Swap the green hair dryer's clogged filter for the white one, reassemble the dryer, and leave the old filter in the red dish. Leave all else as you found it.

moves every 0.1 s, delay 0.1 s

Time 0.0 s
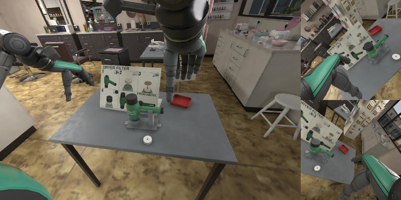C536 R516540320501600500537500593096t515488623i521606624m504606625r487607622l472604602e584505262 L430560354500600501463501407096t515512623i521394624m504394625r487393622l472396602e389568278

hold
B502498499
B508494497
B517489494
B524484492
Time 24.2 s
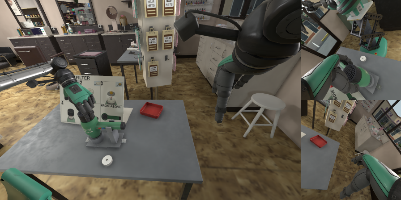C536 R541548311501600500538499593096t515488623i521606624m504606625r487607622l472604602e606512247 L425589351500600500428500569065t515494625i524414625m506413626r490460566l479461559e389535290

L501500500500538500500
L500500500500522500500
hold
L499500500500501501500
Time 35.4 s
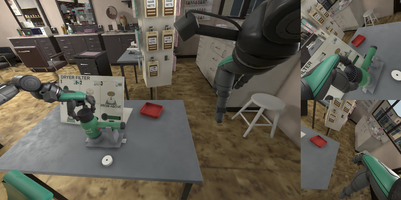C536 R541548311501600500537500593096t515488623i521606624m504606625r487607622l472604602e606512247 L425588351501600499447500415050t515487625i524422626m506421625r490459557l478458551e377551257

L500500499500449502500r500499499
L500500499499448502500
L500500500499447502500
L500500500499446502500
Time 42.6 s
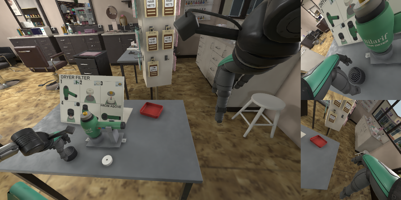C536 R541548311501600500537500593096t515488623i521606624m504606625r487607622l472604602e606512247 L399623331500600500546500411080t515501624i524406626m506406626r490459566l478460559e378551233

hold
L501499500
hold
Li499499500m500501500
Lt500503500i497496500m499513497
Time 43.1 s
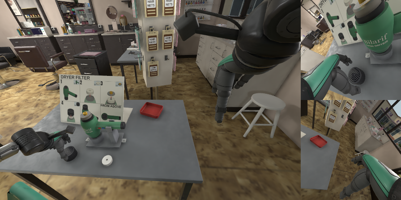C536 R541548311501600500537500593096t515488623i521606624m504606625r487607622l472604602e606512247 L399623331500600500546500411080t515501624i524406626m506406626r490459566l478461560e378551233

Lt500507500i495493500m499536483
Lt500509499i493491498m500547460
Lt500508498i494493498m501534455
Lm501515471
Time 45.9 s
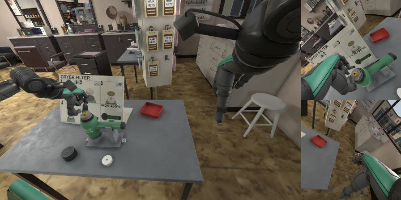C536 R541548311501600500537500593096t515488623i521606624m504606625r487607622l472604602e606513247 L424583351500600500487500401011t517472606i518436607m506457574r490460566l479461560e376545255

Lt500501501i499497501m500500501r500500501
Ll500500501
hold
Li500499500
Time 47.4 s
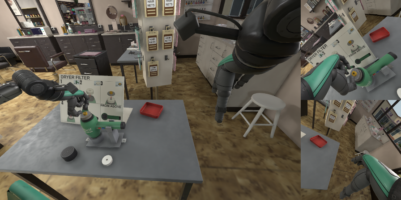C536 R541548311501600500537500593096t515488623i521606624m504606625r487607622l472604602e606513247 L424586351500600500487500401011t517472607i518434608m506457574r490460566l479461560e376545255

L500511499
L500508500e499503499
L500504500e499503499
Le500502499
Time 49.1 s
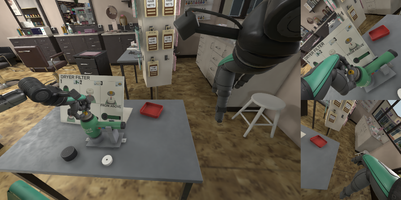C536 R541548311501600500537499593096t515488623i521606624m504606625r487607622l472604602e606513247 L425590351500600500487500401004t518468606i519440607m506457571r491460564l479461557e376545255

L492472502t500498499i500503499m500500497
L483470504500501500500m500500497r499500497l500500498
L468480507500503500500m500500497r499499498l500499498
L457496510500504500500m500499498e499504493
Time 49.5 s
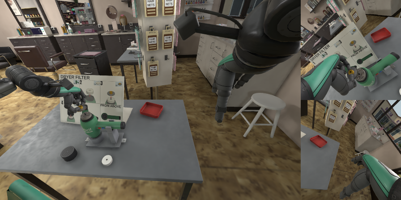C536 R541548311501600500537500593096t515488623i521606624m504606625r487607622l472604602e606513247 L419579353500600500486500401004t518467606i518440608m506456567r490460560l479460554e376545254

L459518509500504500500t499498499i501504498r500499499l500499499e499506492
Re501501500 L468537507500504500500i501505498m500499499r500499499e500505493
L477548505501503500500t499497499m500500498r500499498l500499499e501502495
L482551503501503500500m500500498l500499498e500502498
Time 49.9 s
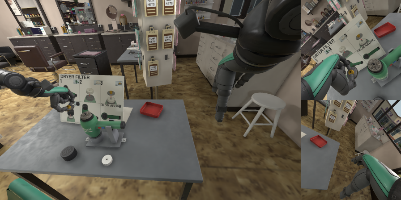C536 R541547311501600500537499593096t515488623i521606624m504606625r487607622l472604602e606513247 L404589356501600500480500402004t518467606i518440608m506455565r490459558l479459553e376547251

Re500500500 L485554502500503501500r500499498e501502502
L486553503500503501500i501505497e501502506
L485551503501503500500e501499510
L485552501501503500500e502502513
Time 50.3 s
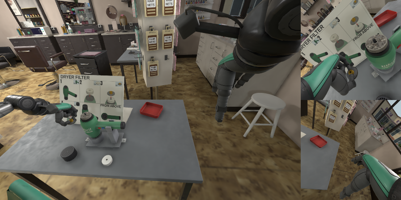C536 R541547311501600500537499593096t515488623i521606624m504606625r487607622l472604602e606513247 L398609358500600500475500403004t517467606i518440608m506456564r490458557l478458551e376547253

L488544502501503501500
L491537502
L495530500500501500500e502495518
L498523500e502492515
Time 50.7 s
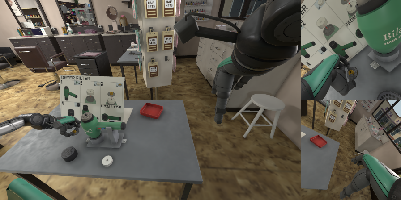C536 R541549311501600500538500593096t515488623i521606624m504606625r487607622l472604602e606514247 L392631359500600500471500404004t517467606i519440608m506456564r490458556l478458551e377547262

L499516499e502495511
L500510500e501497507
Le501498504
hold
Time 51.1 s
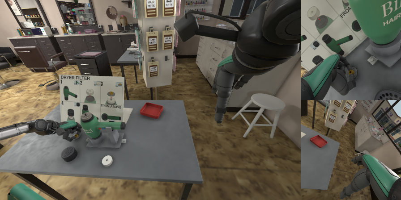C536 R541548311501600500537500593096t515488623i521606624m504606625r487607622l472604602e606513247 L392637359501600500471500404004t517467606i519441607m506456564r490458556l478458551e378545265

hold
hold
L500502500
L500503500
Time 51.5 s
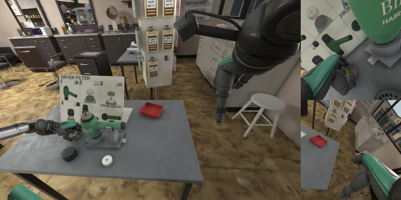C536 R541548311501600500537499593096t515488623i521606624m504606625r487607622l472604602e606513247 L392637359501600500471500404004t517467606i519440607m506456564r490458556l478458551e378545265

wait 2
L500501500t500498499i500503499
Lt500499500i500501500
L500500500t500501500i500499500
Lt500502500
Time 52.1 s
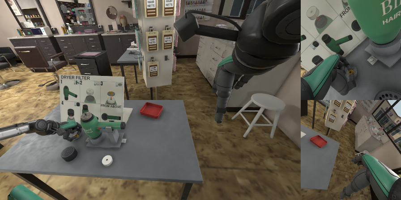C536 R541548311501600500537500593096t515488623i521606624m504606625r487607622l472604602e606513247 L392637359501600500471500404004t518467606i518440607m506456564r490458556l478458551e378545265

Lt500503501i500498500
L500499500t500503501i500497500
Lt500503500
L500498499
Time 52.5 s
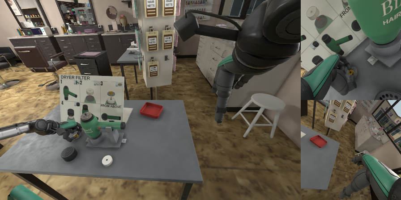C536 R541548311501600500538500593096t515488623i521606624m504606625r487607622l472604602e606513247 L392637359500600500471500404009t517471607i518437607m506456564r490458556l478458551e378545265

L500491499t500500499m500500501r500500501l500500501
L501482500i499499500m500501505r500501502l501502503
L504474499500499500500m500501507r500502506l501503504
L508468498m500501507r500501504l500501504
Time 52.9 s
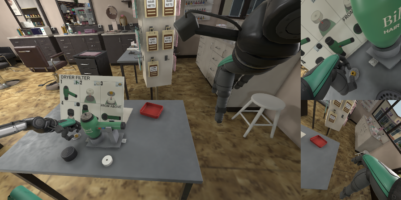C536 R541548311501600500537500593096t515488623i521606624m504606625r487607622l472604602e606513247 L393630359500600500471500404010t518471606i518436607m506457568r490459559l479460554e377545261

L511460498500498500500m500500506l500501502
L513454498500497500500r500500502l500500502
L515451497500497500500
L515451497500497500500r500500502l500500502
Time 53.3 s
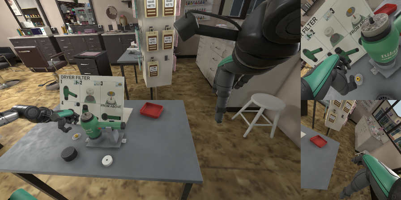C536 R541548311501600500537500593096t515488623i521606624m504606625r487607622l472604602e606513247 L397614358500600501475501403010t518471606i518435607m506457573r490460562l478461556e376543256

L515451497499497500500r500500502
L515451498499497499500r500500502l500500502e500502496
L517452497500497499500r500500502
L520455496500496500500l501500501
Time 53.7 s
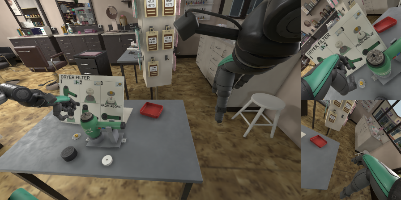C536 R541548311501600500537500593096t515488623i521606624m504606625r487607622l472604602e606513247 L403592356500600500480500402010t518471606i518435607m506457574r490460565l478461559e376542251

L529464494499496500500l501500501
L537476492499497499500
L536490492500497500500
L532500493500498500500
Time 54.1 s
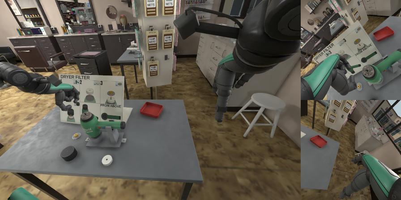C536 R541547311501600500537499593096t515488623i521606624m504606625r487607622l472604602e606513247 L416578353500600500485500401010t518471606i518435607m506457574r490459566l479461560e376541253

L523505495
L514505497500499499500
L507503498
hold
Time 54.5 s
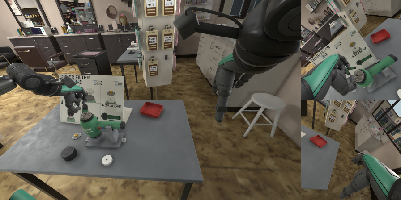C536 R541547311501600500537500593096t515488623i521606624m504606625r487607622l472604602e606513247 L425580351500600501487501401010t518471606i518435607m506457574r490459566l479461560e376540255

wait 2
Lt500501502i500498503m500500502
Lt501507509i499490511m499499510
Lt502518517i501476517m498486535
Lt500530516i504466513m499463547
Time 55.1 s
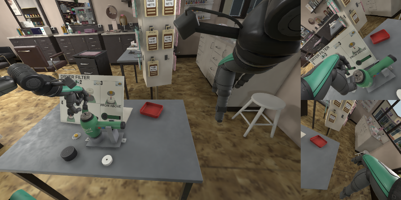C536 R541547311501600500537500593096t515488623i521606624m504606625r487607622l472604602e606513247 L425580351501600501487501401017t518475612i517429615m506457580r490459566l479461560e376540255

Lt499530509i504473506m501442539
Lt498522501i505487501m502456517
Lt497512498i504494499m501473502
Lm500488498
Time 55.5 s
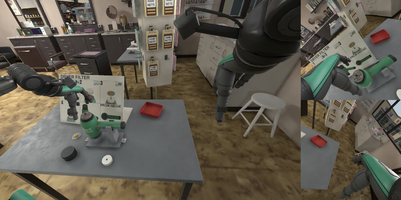C536 R541547311501600500537500593096t515488623i521606624m504606625r487607622l472604602e606513247 L425580351501600501487501401096t517510624i523397625m506401626r490459566l479461560e376540255

Lm500493499
hold
L500505500t500495501i500506501m500508500e500504500
L500514500499500501500t500489501i500512501m500513500
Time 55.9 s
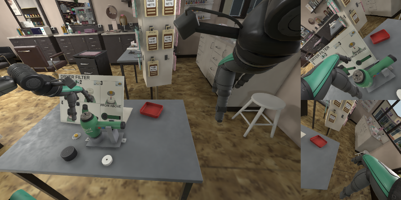C536 R541547311501600500537500593096t515488623i521606624m504606625r487607622l472604602e606513247 L425581351501600501487501401096t515511623i524396625m506396625r490459566l479461560e376540255

L500519499t500488501i500512500m500513500
L501518499t500487500i500511500m500513500
L500512499t499488500i500512500m500512500
L500505500i500506500m500506500
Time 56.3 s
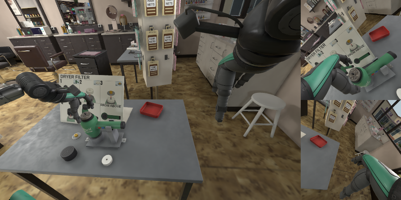C536 R541547311501600500537500593096t515488623i521606624m504606625r487607622l472604602e606513247 L425588351500600500487499401071t515497624i524410625m506411625r490459566l479461560e376540255

L500501500t500495500i500504500m500502500l500500499
Lt500499500i500502500m500502500l500501500
Li500501500m500501500l500501500
Lt500495500i500503500m500503500r500500499l500500499
Lt500498500r500500501l500499500
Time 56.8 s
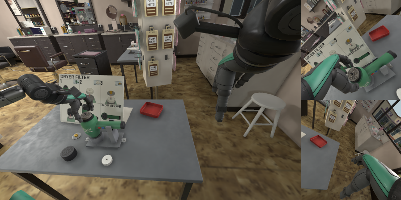C536 R541547311501600500537500593096t515488623i521606624m504606625r487607622l472604602e606513247 L425588351500600500487500401059t515491624i524417625m506417625r490460566l479462560e376540255

Lt500498500m500501500r500500501
Lt500499500i500502500m500501500l500500501
Lt500496500i500505500m500505500
Li500505500
Lt500496500i500505500m500505500
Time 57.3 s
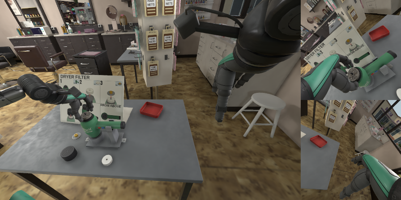C536 R541547311501600500537500593096t515488623i521606624m504606625r487607622l472604602e606513247 L425588351500600500487500401048t515485624i524422625m506422625r490460566l478461560e376540255

Lt500496500i500505500m500505500
Lt500496500i500505500m500504500
Lt500496500i500505500m500504500
Lt500496500i500505500m500504500
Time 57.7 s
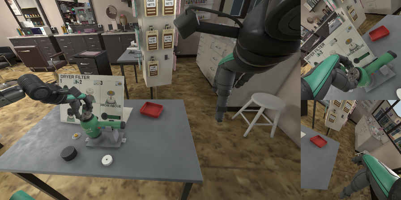C536 R541547311501600500537500593096t515488623i521606624m504606625r487607622l472604602e606513247 L425588351500600500487500401039t515482625i524427625m506427625r490460566l478461560e376540255

Lt500501500i500501500m500504500
Li500499500m500505500
Lt500494499i499503499m500501499r500500499
Lt501486498i499506499m500502499r500500497l501500497
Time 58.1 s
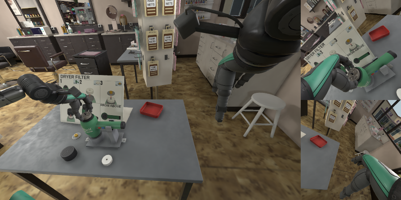C536 R541547311501600500537500593096t515488623i521606624m504606625r487607622l472604602e606513247 L425588351500600500487500401038t515483625i524428626m506430625r490460566l478461560e376540255

Lt501489498i499505499m500501499
Lt501490498i500505499m500503499r500500497
L500496500t501490498i500506499m500504499r500500497l501500497
L500487500
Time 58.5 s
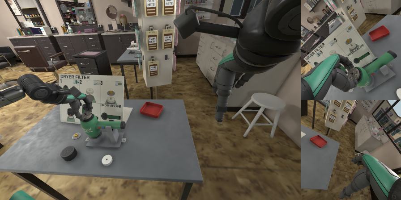C536 R541547311501600500537500593096t515488623i521606624m504606625r487607622l472604602e606513247 L425588351500600500487500401035t515479624i524429625m506429625r490460562l479461556e376540255

L501479500i499507499m500505499r500500497
L503474501r500500497l500500498
L510473504t501489498l500500498
L522477509500499500500r499499497l500500498
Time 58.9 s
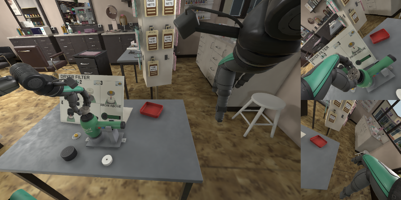C536 R541547311501600500537499593096t515488623i521606624m504606625r487607622l472604602e606513247 L427578352500600500487500401035t515480624i524429626m506430625r491460559l479461554e376540257

L536482514500498500500t501488498l500499498
L547484519500497500500i499507498
L552488524500497500500m500505498r500499499l500499499
L554497528500497500500t501487498l500499499
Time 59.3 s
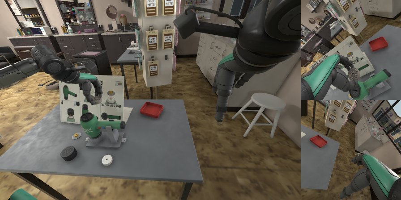C536 R541547311501600500537499593096t515488623i521606624m504606625r487607622l472604602e606513247 L443571358500600500491500400035t515480624i524429625m506430625r490459557l479460552e379538271

L551508531500496500500r500499499e530494554
L546520532500495500500t501486497i499508498r500499499l500499499
L539529533501496500500r500499499
L534539533501496500500r500499499
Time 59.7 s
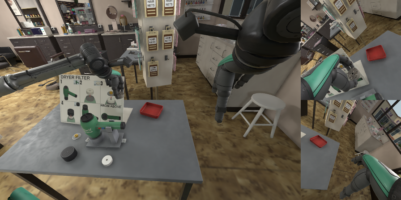C536 R541548311501600500538499593096t515488623i521606624m504606625r487607622l472604602e606513247 L466578373500600499497499400035t515479624i524429625m506430625r490458556l478459551e396537298

L530541534501496500500
L529542534501497500500
L529542534501497500500
L529543533501497500500e542512523
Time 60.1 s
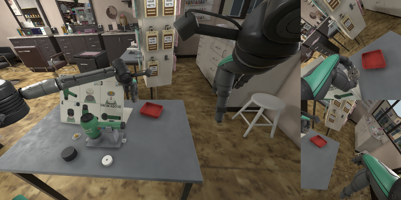C536 R541548311501600500538499593096t515488623i521606624m504606625r487607622l472604602e606513247 L478594386500600499502499400035t515479624i524429625m506430625r490457556l478458550e408541308

L528542532502496500500
L526538531502497500500
L522534527501497500500
L517527523
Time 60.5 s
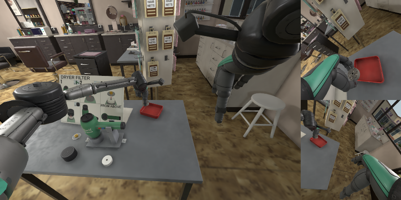C536 R541548311501600500538499593096t515488623i521606624m504606625r487607622l472604602e606513247 L490611399500600499507499400035t515479624i524429625m506430625r490457556l478458550e427547317

L513521517502498500500
L508514512
L504508507
hold
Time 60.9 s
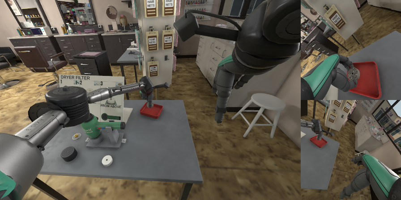C536 R541548311501600500537499593096t515488623i521606624m504606625r487607622l472604602e606513247 L496619406500600500509500400035t515479624i524429625m506430625r490457556l478458550e442553319

hold
hold
hold
hold
L503509499
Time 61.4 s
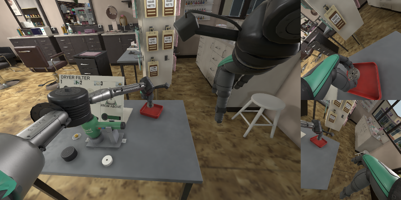C536 R541548311501600500537500593096t515488623i521606624m504606625r487607622l472604602e606513247 L496620407500600500509500400035t515479624i524429625m506430625r490457556l478458550e442553319

L506518497
L505522497
L502521499
L500516499
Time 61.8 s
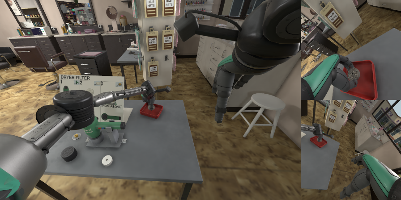C536 R541548311501600500538500593096t515488623i521606624m504606625r487607622l472604602e606513247 L498626406500600500509500400035t515479624i524429625m506430625r490457556l478458550e445556318

L499510499
L500504500
L500502500
hold
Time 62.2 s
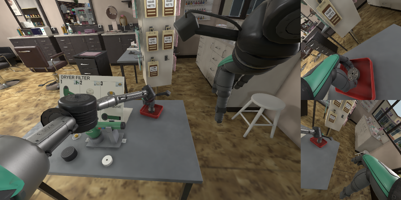C536 R541548311501600500538499593096t515488623i521606624m504606625r487607622l472604602e606513247 L498630406500600500509500400035t515480624i524430625m506430625r490457556l478458550e447559318

hold
L500501499t501493499i499504499m500503499
L500500499t500499500i500499500m500500501
L500500500t500501500m500499500
L500499500t500502500i500499500m500498500e500496501
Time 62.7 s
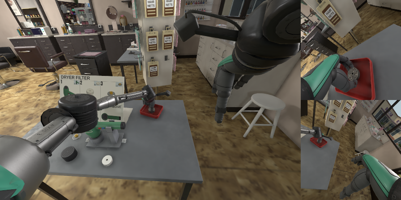C536 R541548311501600500537500593096t515488623i521606624m504606625r487607622l472604602e606513247 L498630406500600500509500400036t515480624i524429625m506429625r490457556l478458550e447558318

Lt500502500i500498500m500498500
Lt500503500i500497500m500497500
Lt500506500i500492500m500492500r500501504l501502502
L499497500t500505500l500502505
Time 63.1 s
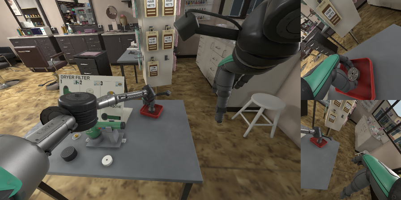C536 R541548311501600500537500593096t515488623i521606624m504606625r487607622l472604602e606513247 L498630406500600500509500400041t515483624i524426625m506427625r490457556l478458550e447557318

L499489500r500502507l500501504
L500481500r500501504l500501506
L501475498m500499500
L500474493500499500500r500500502l501501504
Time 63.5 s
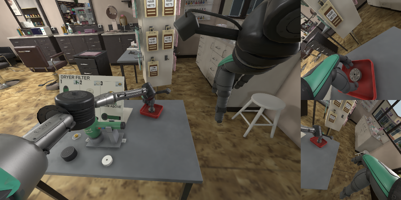C536 R541548311501600500537500593096t515488623i521606624m504606625r487607622l472604602e606513247 L498626406500600500509500400052t515487624i524420625m506420625r490459562l478460556e445556319

L499482479499495500500
L497493464499491500500r500500502e475492498
L497498450500489500500r500500502e472493496
L497499441499487500500e473496495
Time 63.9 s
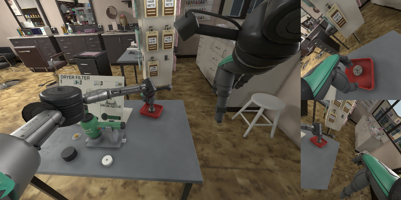C536 R541548311501600500537500593096t515488623i521606624m504606625r487607622l472604602e606513247 L497618397500600500516500401053t515488624i524420625m506419625r490459564l479461559e437551318

L497500437499486500500e478499495
L497501437499486501500e484501495
L497500437499486501500e490502496
L496500436499486500500e492504496
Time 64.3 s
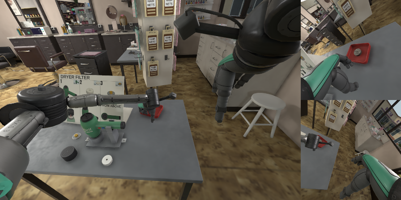C536 R541548311501600500537500593096t515488623i521606624m504606625r487607622l472604602e606513247 L496618371500600501535501406053t515488624i524420625m506419625r490459566l479461559e426550316

L496501436498486500500e495507497
L496500437498486501500e500508499
L493501437498484501500e503510499
L488502439499482501500e501511498
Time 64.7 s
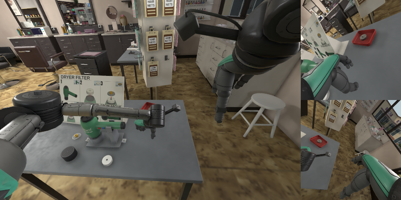C536 R541548311501600500537500593096t515488623i521606624m504606625r487607622l472604602e606513247 L494618344501600501554500416053t515488624i524420625m506419625r490459566l479461560e424553315

L474502447499482501500e490510493
L459504458499482501500e475506488
L446505476499482501500
L440506492499484500500
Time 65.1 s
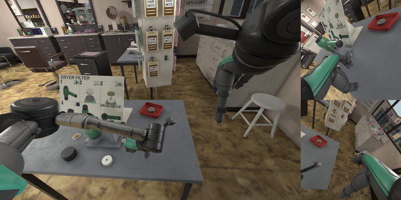C536 R541548311501600500537500593096t515488623i521606624m504606625r487607622l472604602e606513247 L483619322500600501574500432053t515488624i524420625m506419625r490459566l479461560e418556312

L441506502499486500500
L446505505499487501500
L455504505499489501500
L464503504500492501500
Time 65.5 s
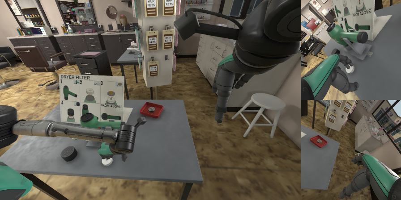C536 R541548311501600500537500593096t515488623i521606624m504606625r487607622l472604602e606513247 L458621322500600500587500450053t515488624i524420625m506419625r490459566l479461560e399552300

L475502503500495501500
L484501502500497500500
L492501501500498500500
hold
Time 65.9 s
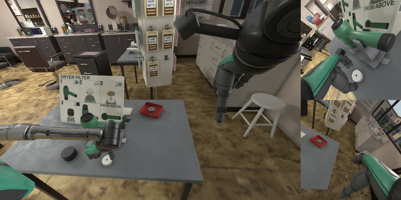C536 R541548311501600500537500593096t515488623i521606624m504606625r487607622l472604602e606513247 L446622323500600500591500458053t515488624i524420625m506419625r490459566l479461560e391549292

hold
hold
hold
L500506499
L500512498
